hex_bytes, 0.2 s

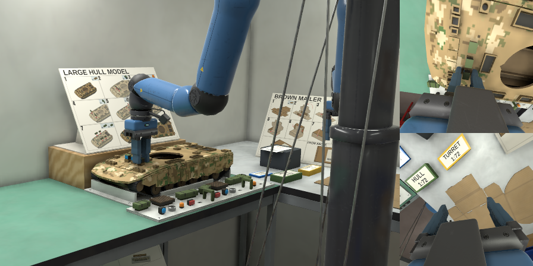R 494 291 1763, 0 100 0, 91 0 41, 94. L -172 340 1532, 0 100 0, 67 0 74, 25. Base. Camera 444, 0 16 99, 100 -3 0

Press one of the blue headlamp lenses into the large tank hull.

8008008008008008000007FF8017BA800800800BC8800800800
